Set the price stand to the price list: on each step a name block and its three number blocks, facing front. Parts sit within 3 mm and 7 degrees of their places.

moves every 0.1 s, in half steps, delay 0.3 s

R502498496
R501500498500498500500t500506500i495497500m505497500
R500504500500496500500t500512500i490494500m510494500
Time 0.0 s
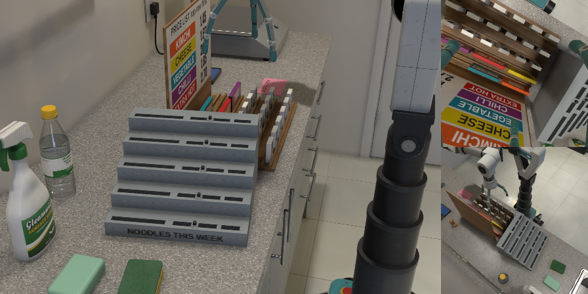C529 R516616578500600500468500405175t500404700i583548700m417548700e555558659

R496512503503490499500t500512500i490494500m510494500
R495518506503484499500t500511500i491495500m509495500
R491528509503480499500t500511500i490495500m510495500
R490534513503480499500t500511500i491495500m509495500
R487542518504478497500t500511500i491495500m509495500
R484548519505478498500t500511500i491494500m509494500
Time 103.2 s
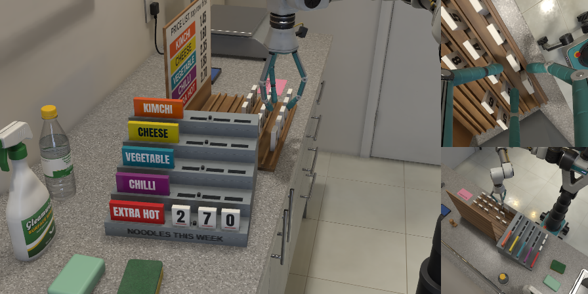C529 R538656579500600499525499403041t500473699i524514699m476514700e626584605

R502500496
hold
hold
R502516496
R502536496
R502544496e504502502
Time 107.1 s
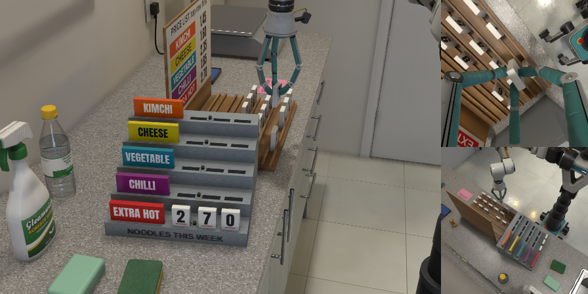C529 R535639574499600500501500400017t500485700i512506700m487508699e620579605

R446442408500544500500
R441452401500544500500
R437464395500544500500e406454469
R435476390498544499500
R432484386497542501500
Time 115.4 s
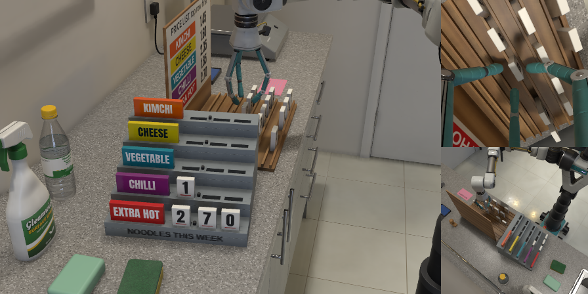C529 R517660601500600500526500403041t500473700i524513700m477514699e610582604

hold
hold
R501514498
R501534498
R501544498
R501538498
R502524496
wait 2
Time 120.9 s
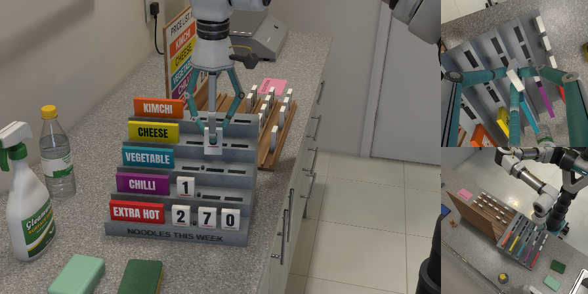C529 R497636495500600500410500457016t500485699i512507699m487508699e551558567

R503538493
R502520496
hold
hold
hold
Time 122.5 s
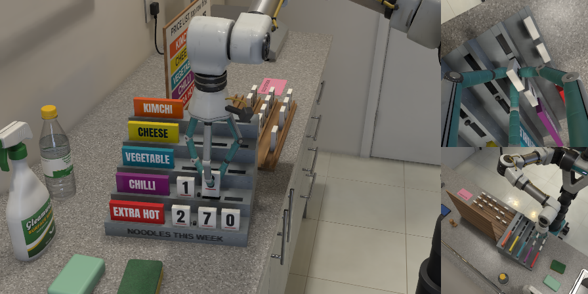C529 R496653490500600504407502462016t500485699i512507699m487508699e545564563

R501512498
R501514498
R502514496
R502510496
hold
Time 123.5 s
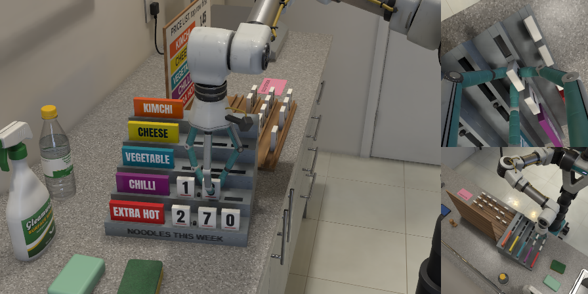C529 R496658490500600504407502462017t500485699i512507699m487508699e545567563

Rt500495500i506504501m495503500
Rt500498501i502501502m499500501
Rt500500501
Rt500502500
Rt500501500
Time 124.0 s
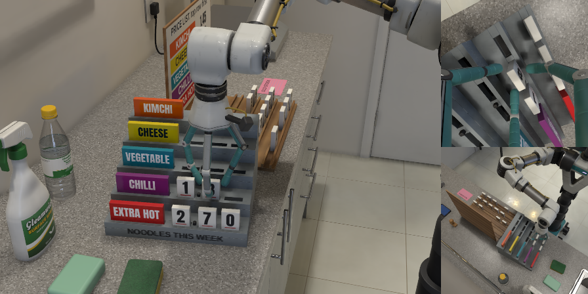C529 R496658490500600504407502462044t500472699i524514699m475514699e545567563

Rm501500500
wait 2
R503480499
R503458499500498500500e509478504
R503434508500488500500e517466510
R506424520500478500500e525464518
R506426534500466500500e533468529
R508436544501460498500e536482537
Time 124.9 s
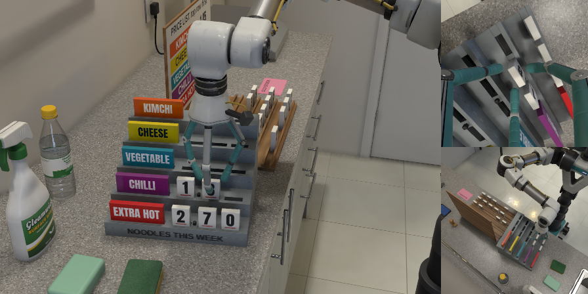C529 R496652491500600504408501460041t500473699i523513700m477514699e546563564

R509446555499458497500e539492543
R510450562499456497500e546494548
R511454574499456497500e552496553
R513458579501456498500e556500555
R514464586500456500500e561506558
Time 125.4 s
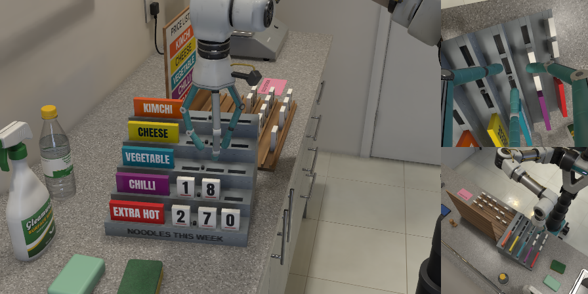C529 R498639501499600503423501436041t500473699i523513700m477514699e554559571

R514470591500454500500e562512556
R515476595501454498500e565514555
R514482597501454498500e561516549
R515490595501456498500
R514498593501456498500
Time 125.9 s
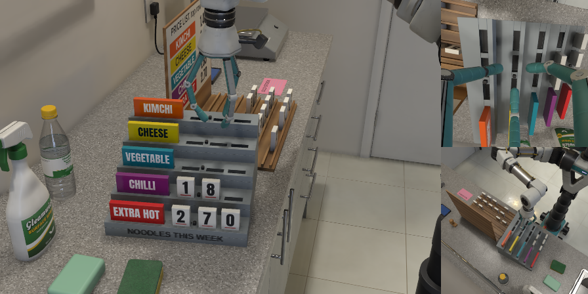C529 R501632521499600502449501414041t500473699i523513700m477514699e567560583

R513506588501454498500
R512514583500454500500
R511522574500454500500
R512530568501454498500
R510538558501454498500
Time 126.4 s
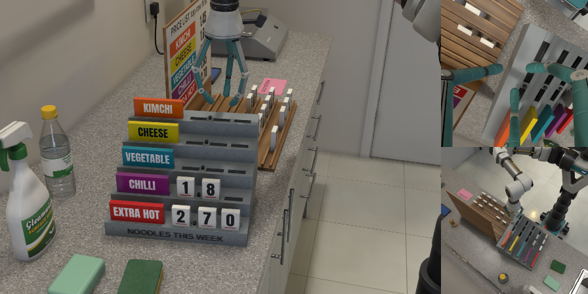C529 R503632541499600501481501402041t500473699i523513700m477514699e579565592

R508548548501456498500e529528518
R506564538500460500500e525532516
R506578529500466500500e521530512
R506586520500476500500
R504586511500486500500
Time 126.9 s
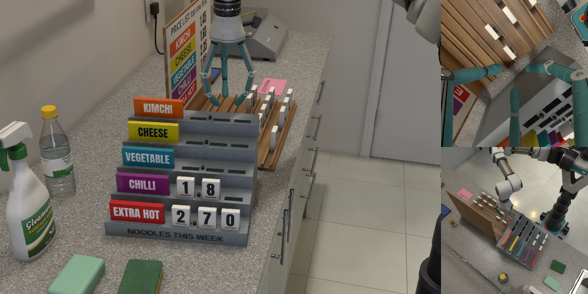C529 R505641554500600500514500401041t500473699i523513700m477514699e586571597

R501568503
R501550498
R502528496
hold
hold
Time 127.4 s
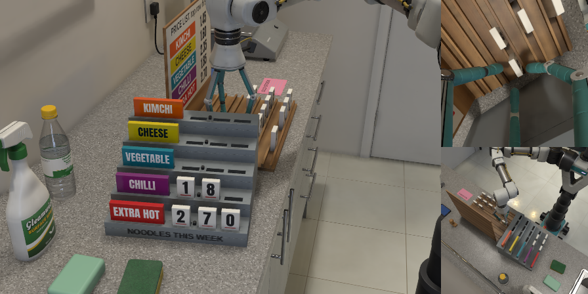C529 R505658557500600500526500403041t500473699i523513700m477514699e587578598

hold
R502518496
R501536498
R503546499
R501538498
R502524496
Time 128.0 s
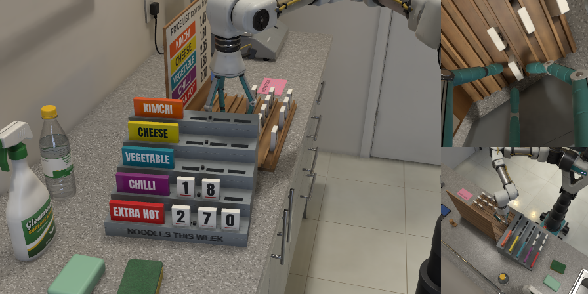C529 R505662557500600500525500403041t500473699i523513700m477514699e587580598

hold
hold
hold
hold
Rt500511500i489494500m510494500
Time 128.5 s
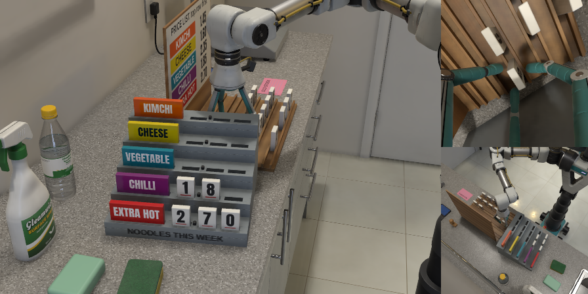C529 R505668557500600500525500403041t500473699i523513700m477514699e586582598

hold
Ri490495500
Ri496498500
Rt500501500
Rt500502500i496497499
Ri495497498m502499500
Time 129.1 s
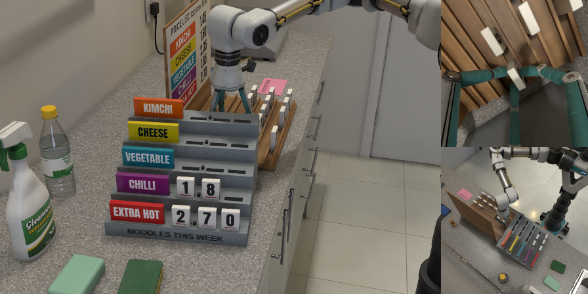C529 R505668557500600500525500403019t500484700i513508700m486508699e586582598

Rt500503500i494496498
Ri493496497m503499500
Rt500503499i493495497m504500500
Ri493495497m505500500
Rt500502498i493495497m505501499
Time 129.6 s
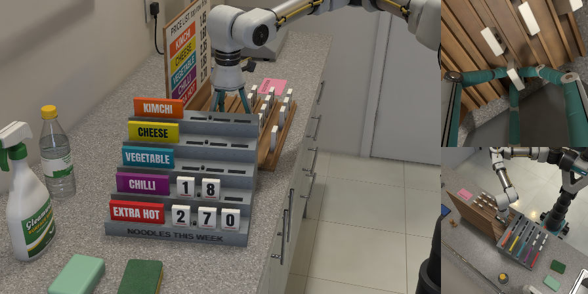C529 R505668557500600500525500403017t500485700i512507700m486507700e586582598

Rt500502498m505501498
hold
R501486498
R501466498500502500500
R502436496500504500500e506476501
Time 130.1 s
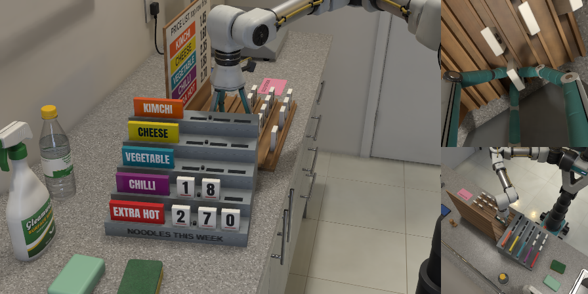C529 R505668557500600500525500403017t500485699i512507699m487507700e586582598

R502408496500508500500e511460501
R501384494502514501500
R502374490500522500500
R502370486500530500500
R503376479500538500500
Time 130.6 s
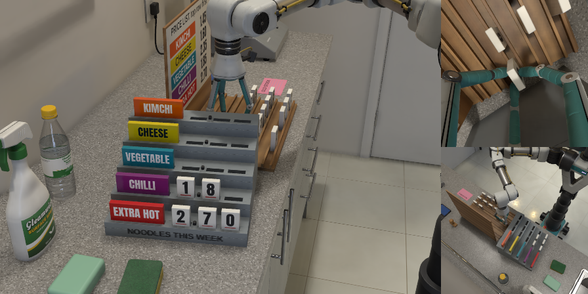C529 R505655557500600500521500402017t500485698i512507699m487508699e588576598

R504388469501542498500
R503404457501544498500e483456485
R502422448501546498500e481458484
R503442437500546500500e480458482
R505460429498546499500e476466480
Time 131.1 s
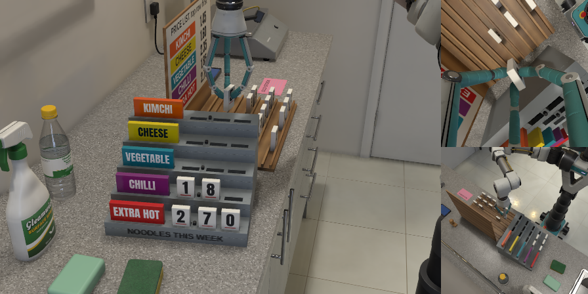C529 R506631553499600500497500400017t500485698i512507699m487508699e586567596

R505476420498544499500e472478480
R504492413498544499500e468482478
R504506407500544500500
R507518401500544500500
R506530399500546500500
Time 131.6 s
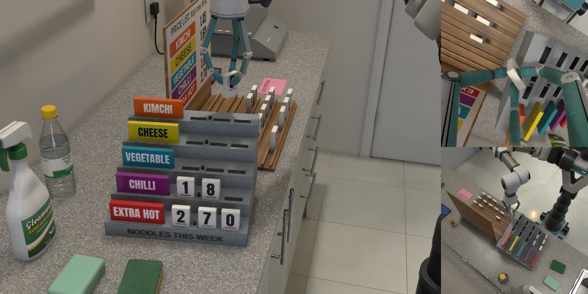C529 R506621539500600500464500407017t500485698i512507699m487508699e579559591

R505540396498546499500
R505548396498546499500e450496465
R506554399499546502500
R507558401499546502500
R506560408499544502500
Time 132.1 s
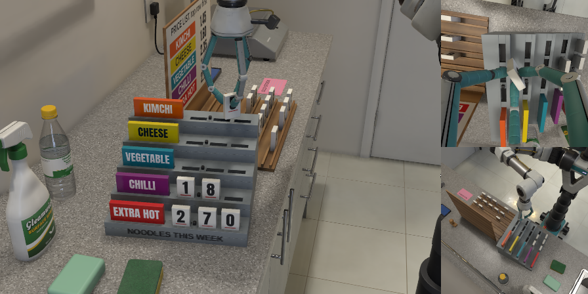C529 R507627518500600500434500424017t500485698i512507699m487508699e568556583

R505562414498542499500
R505560420497538501500
R506562427499534502500e456518462
R505556443499524502500e464518468
R503548461e476518480
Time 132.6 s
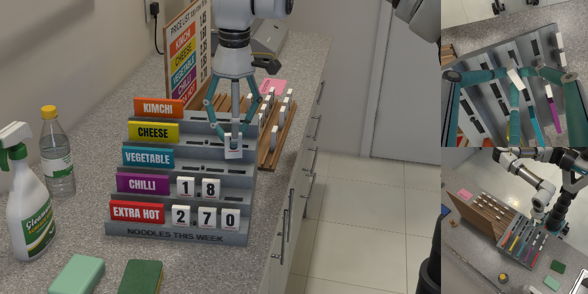C529 R507642497500600500412500452017t500485698i512507699m487508699e556558573

R503534479
hold
hold
hold
R501498498
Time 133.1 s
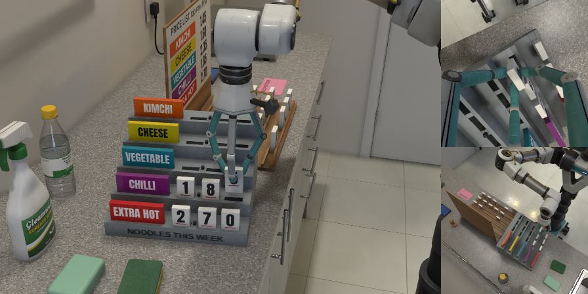C529 R508651489500600500407500462017t500485698i512507699m487508699e550561568

hold
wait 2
R500504496500502500500
R498510495
R500512496
R500510496
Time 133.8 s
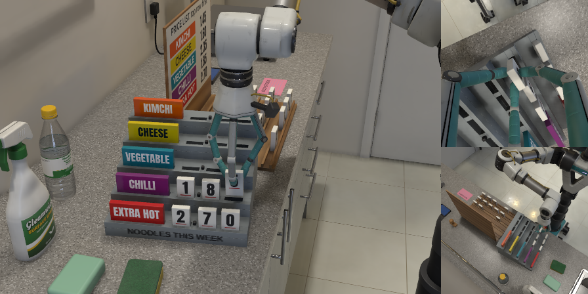C529 R508652489499600500407499462017t500485698i512507699m487508699e550561568

R502510496
R502510496
R501512498
R501514498
R503514499
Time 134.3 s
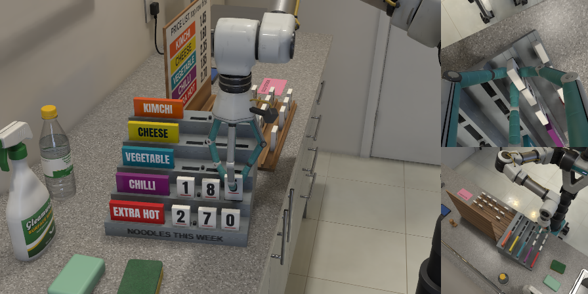C529 R507655489500600500407499463017t500485698i512507699m487508699e549563568

R504512497
hold
hold
hold
hold
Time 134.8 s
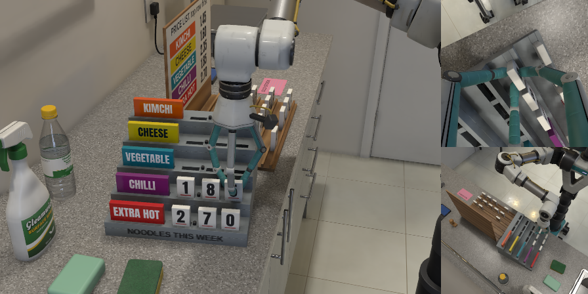C529 R508658489500600500407499463017t500485698i512507699m487508699e549565568

Rt500488500i511506500m489506500
Rt500489499i509505499m490505499
Rt500489500i509506499m490505499
R501498498i506504500m495503500
Rt500500501i503502501m499501501
hold
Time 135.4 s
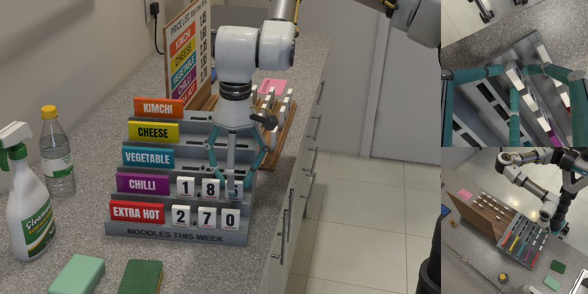C529 R508658489500600500407499463040t500472698i521512698m477513698e549565568

Rt500502501i499500501
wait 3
R502478496
R503456499
R506428512502494501500
R511414527502484501500e538458527
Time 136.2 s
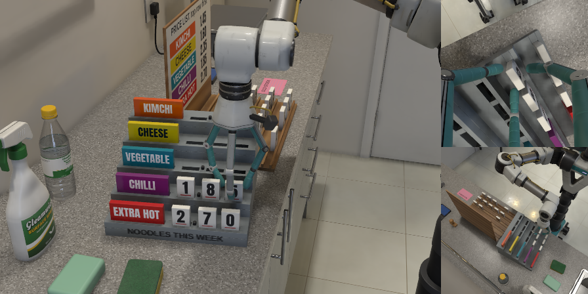C529 R507658489500600500407499463041t500474699i523514700m476514699e549564568

R518414546500472500500e552462540
R523426564500464500500
R529442583501458498500
R533452598501458498500
R537464608501458498500
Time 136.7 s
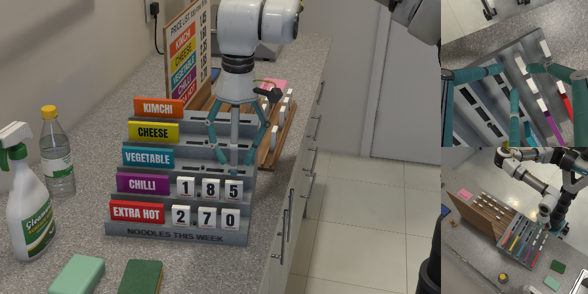C529 R509643494499600500412499453041t500474699i523514700m476514699e557557574

R540472616500458500500e602518575
R541482619502460501500e604524569
R542490622503462499500e607528564
R540498621503464499500e606536557
R540502621503466499500e607540551
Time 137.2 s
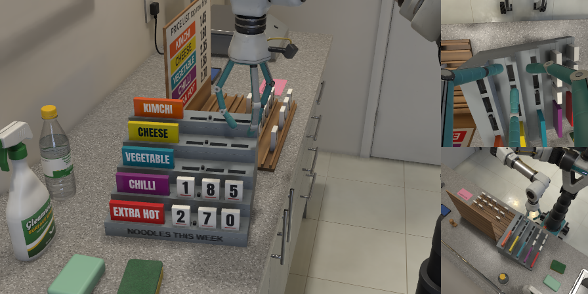C529 R516634517499600499431498428041t500474699i523514700m476514699e578560590

R540508621503466499500e607542544
R542512622503466499500
R542516622503468499500
R540518621503468499500
R541522619503468499500
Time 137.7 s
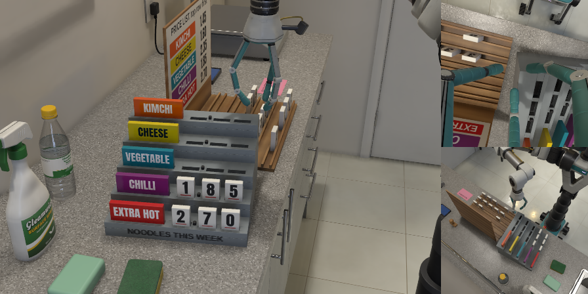C529 R526635547499600499455499411041t500474699i523514700m476514699e601568601

R541524619502468501500
R541526619502468501500
R541528619503466499500
R539530618503464499500
R540534616503464499500
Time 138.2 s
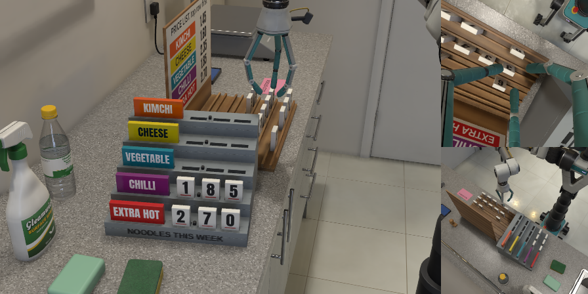C529 R534639571499600499475499403041t500474699i523514700m476514699e621578605

R540536616502464501500
R540538616502462501500
R539540614502464501500
R538542611503466499500
R534542596503472499500
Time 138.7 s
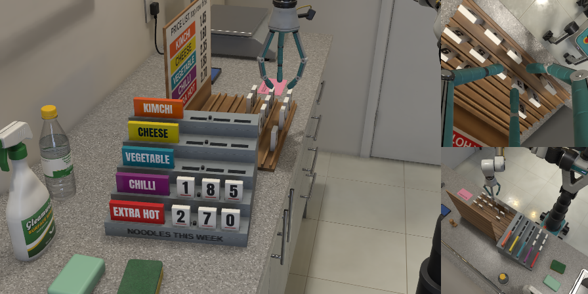C529 R542647598500600499502499400041t500474699i523514700m476514699e635584604

R528540582504478502500
R521536554502486501500
R513528533
R507518512
hold
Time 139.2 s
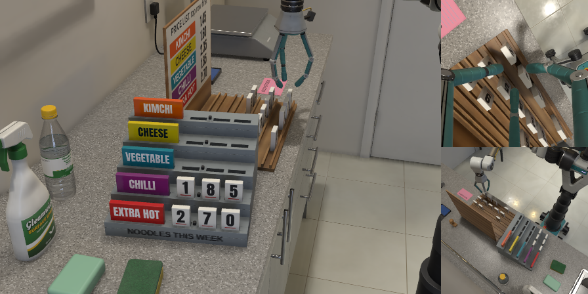C529 R550658621500600499524499403041t500474699i523514700m476514699e640586603

R502500496502500501500
hold
hold
hold
R502516496
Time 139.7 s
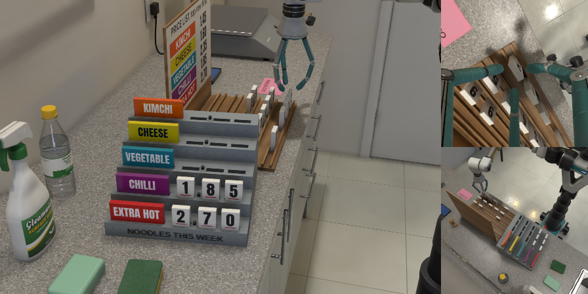C529 R550660623500600500525500403041t500474699i523514700m476514699e641586603

R502532496
R502542496
R501536498
R501522498
R502510496
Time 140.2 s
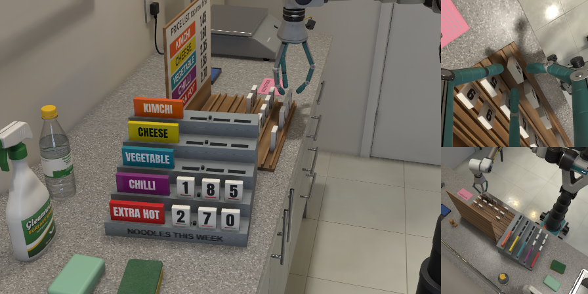C529 R550666623500600500525500403041t500474699i523514700m476514699e641586603

hold
hold
hold
Rt500511500i490494500m510494500
Ri488493500
hold
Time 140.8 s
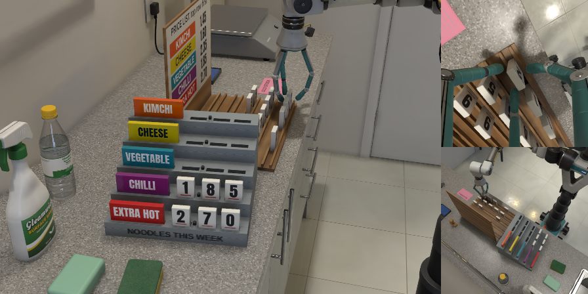C529 R550668623500600500525500403041t500474699i523514700m476514699e641587603

hold
Ri498498499
Rt500501500i497497498m502500500
Rt500502500i495496498m503500500
Ri495496498m504500500
